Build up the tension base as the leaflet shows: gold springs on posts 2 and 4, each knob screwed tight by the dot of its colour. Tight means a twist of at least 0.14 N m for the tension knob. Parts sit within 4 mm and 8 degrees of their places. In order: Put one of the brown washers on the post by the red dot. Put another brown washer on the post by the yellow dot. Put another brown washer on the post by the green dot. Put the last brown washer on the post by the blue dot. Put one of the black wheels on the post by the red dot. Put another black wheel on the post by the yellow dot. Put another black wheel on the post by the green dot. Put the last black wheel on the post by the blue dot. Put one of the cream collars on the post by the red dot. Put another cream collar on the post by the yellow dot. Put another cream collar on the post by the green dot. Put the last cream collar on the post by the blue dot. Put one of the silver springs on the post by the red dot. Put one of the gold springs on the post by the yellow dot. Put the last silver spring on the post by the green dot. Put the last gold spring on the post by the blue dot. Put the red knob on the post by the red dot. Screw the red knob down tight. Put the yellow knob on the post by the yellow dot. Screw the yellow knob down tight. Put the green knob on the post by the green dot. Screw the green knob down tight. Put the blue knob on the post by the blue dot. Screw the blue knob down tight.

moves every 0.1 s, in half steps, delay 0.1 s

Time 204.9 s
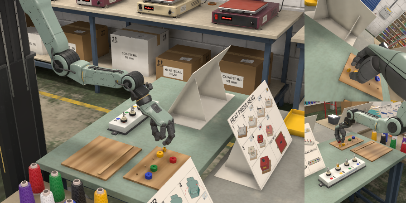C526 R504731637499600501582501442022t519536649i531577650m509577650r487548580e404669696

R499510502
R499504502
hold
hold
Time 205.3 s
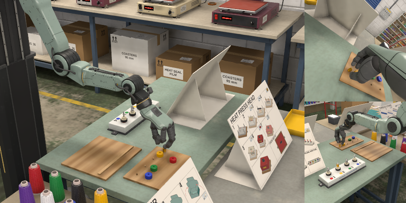C526 R505734637500600500582500442022t519536649i531577650m509577650r487548580e405669696

R505512503
R511522506
R506524505
R502522501
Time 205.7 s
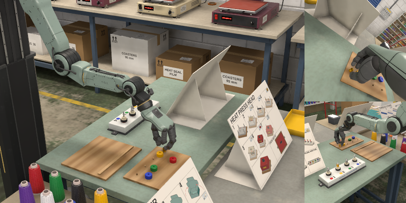C526 R506737638500600500582500442022t519536649i531577650m509577650r487548580e406668695

R500516500
R500508500
hold
R500502500
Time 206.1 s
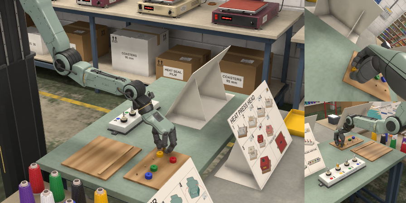C526 R506740638500600500582500442022t519536649i531577650m509577650r487548580e406668695

hold
hold
Rt500502500i500498500m500498500
Rt500505500i500494500m500495500
hold
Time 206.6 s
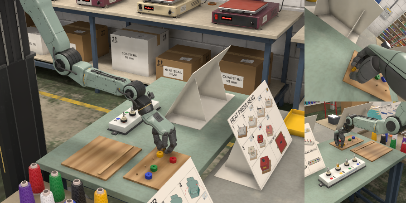C526 R506741638500600500582500442022t519536649i531576650m509577650r487548580e406668695

Rt500504500i500494500m500495500
Rt500504500i500494500m500495500
Rt500504500i500494500m500495500
Rt500504500i500494500m500495500
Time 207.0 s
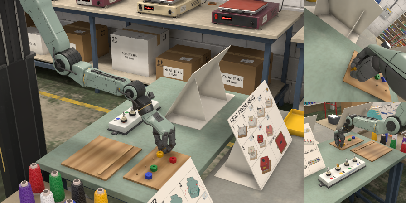C526 R506740638500600500582500442009t520541649i531569650m509570650r487548580e406668695

Rt500501500i500498500m499499500
Rt500504499i499497499m499498499r500500499
Rt500505498i499498498r500500496
Rt501507498i499496498m500496498
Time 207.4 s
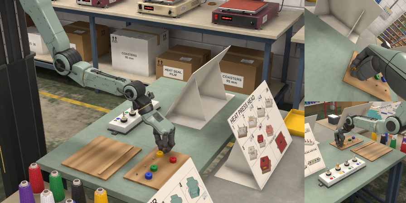C526 R506740638500600500582500442005t520543649i531565651m508568650r487548580e406668695

Rr500500496
R500496500r500500497
R500488500t500506499m500497499r500501497
R499480502
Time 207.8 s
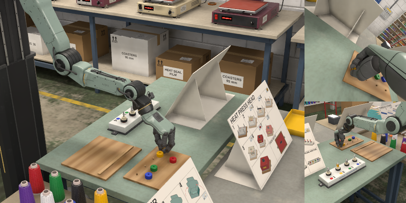C526 R506740638500600500582500442003t520544649i531565650m508567650r487548574e406668695

R492468512
R482458522500502500500r500501498
R465456541500508500500
R451458560500512500500
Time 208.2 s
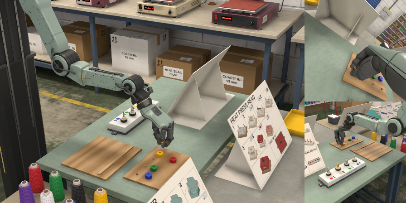C526 R504733640500600500581500442003t519544649i531565650m508567650r487549572e403670698

R440466573501514503500
R436472580501514503500
R435478581502514501500
R434482580502516501500
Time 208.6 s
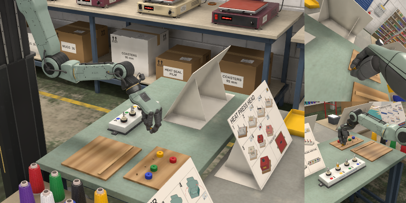C526 R492725655501600500575499434003t519544649i531565650m508567650r487550571e389676709

R433484582501516503500
R433486582501514503500
R436488580501514503500
R441490575502514501500
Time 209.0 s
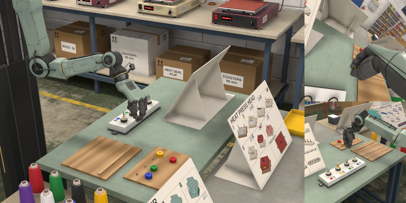C526 R477721673501600499567499426003t519544649i531565650m508567650r487550571e372679718

R448494565502512501500
R457496552503510504500
R468498540503508504500
R479500527
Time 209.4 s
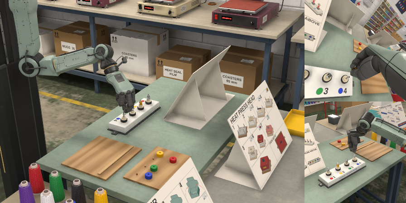C526 R466719687501600499559499419003t519544649i531565650m508567650r487550571e360679721

R488504514502502501500
R495504504
hold
hold
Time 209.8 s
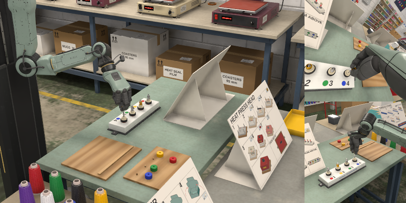C526 R463719691500600500557500418003t519544649i531565650m508567650r487550571e357679721

hold
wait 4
R503504499
R504510500
R503514499
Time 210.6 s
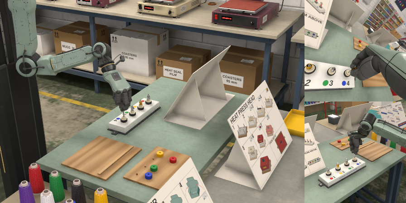C526 R463720691500600500557500418003t519544649i531565650m508567650r487550571e358679721

R500514500
R500510500
R500504500
hold
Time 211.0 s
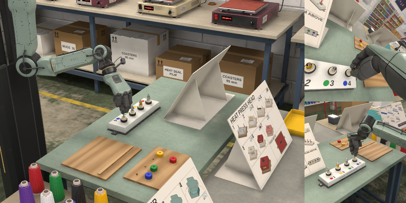C526 R463723691500600500557500418003t519544649i531565650m508567650r487550571e358679721

hold
R500512500i500497500
R500524500t500505499r500500501
R500524500t500504498m500497499r500500502
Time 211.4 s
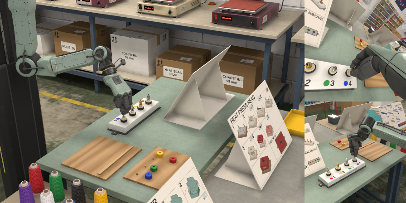C526 R463725691500600500557500418003t519544649i531565651m508567650r487550571e358679721

R500516500t500504499
R500508500t500503499i499498499m500498499r500499502
Rr500499502
hold
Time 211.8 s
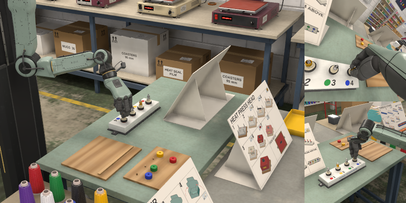C526 R463728691500600500557500418004t519543649i531564651m508567650r487549573e357679721

Rr500500502
Rt500503499i500499499r500500501
Rt500501500i500499500m500499500r500500499
Rt500499500i500501500m500501500r500500499
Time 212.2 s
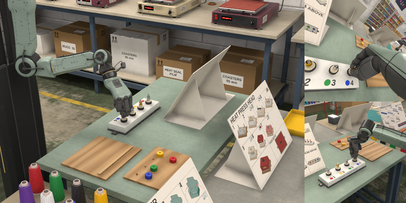C526 R463728691500600500557500418004t519543649i531565650m508567650r487549575e357679721

hold
Rt500499500i500501500m500501500
Rt500499500i500501500m500501500
Rt500497500i500503500m500504500
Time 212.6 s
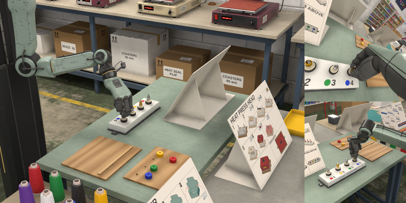C526 R463728691500600500557500418007t519541649i531566650m508569650r487549574e357679721

Rt500494500i500508500m500507500r500500502
Rt500492500i500512500m500509500r500500503
Rt500491500i500512500m500510500r500499504
Rt500493500i499509500
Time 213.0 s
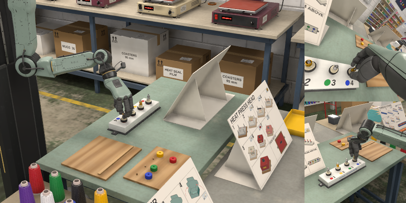C526 R463728691500600500557500418023t519534649i531576650m508577650r487549577e357679721

Rr500500502
Rt501499500
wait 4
R500498500
R500496500
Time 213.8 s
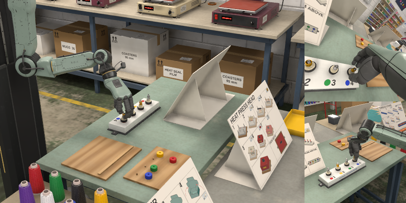C526 R463728691500600500557500418034t520530649i530582650m508582650r487549579e357679721

R500488500
R500478500
R502462496
R508448488
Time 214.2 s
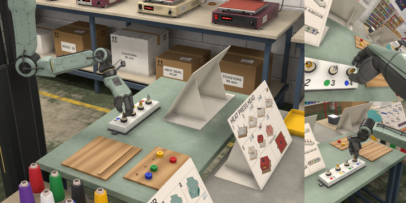C526 R463725691500600500557500418034t520530649i530582650m508582650r487549579e357679721

R525446465500498500500
R541452442500496500500
R554468422499494502500
R559486411499494502500
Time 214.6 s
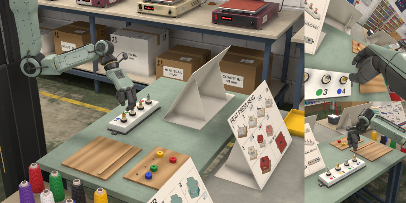C526 R468714684501600500559500419034t520530649i530582650m508582650r487549579e365679720

R563498409500494500500
R563506409498494499500
R562514411498494499500
R562518411499494497500
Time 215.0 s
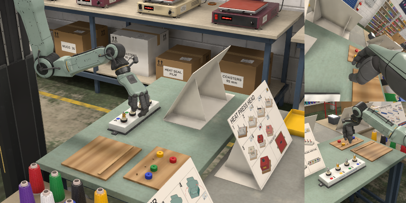C526 R482713664499600501563501422034t520530649i530582650m508582650r487549579e382678714

R562522411499494497500
R561528412498494499500
R559532416496494498500
R557534419497496496500
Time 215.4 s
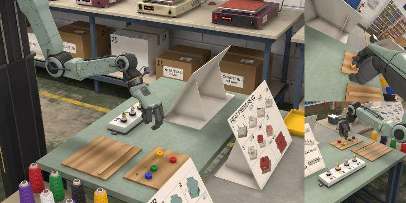C526 R496718644499600501567502425034t520530649i530582650m508582650r487549579e398673703

R552536426499496497500
R547536434499496497500
R541538442496496498500
R534540452496496498500
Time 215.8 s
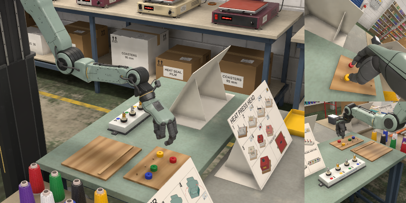C526 R507725627499600501569502428034t520530649i530582650m508582650r487549579e411664691

R524538467
R514534482
R508524493499500497500
R503514499
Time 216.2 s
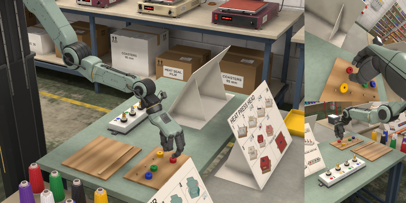C526 R513733619499600501571501429034t520530649i530582650m508582650r487549579e419656684

hold
hold
hold
R501502503
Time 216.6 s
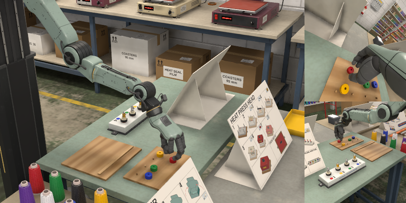C526 R513735618500600500571500429034t520530649i530582650m508582650r487549579e420656683

R504510502
R505520503
R504522502
R502520501
